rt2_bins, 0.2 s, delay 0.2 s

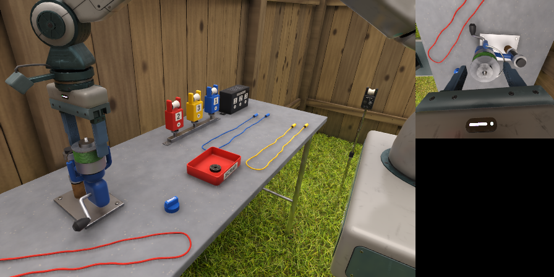R 636 246 930, 0 0 -100, 100 6 0, 74. Camera 185 500 1181, 48 -75 -45, -83 -55 2

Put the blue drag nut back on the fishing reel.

0 115 117 140 128 128 128 91
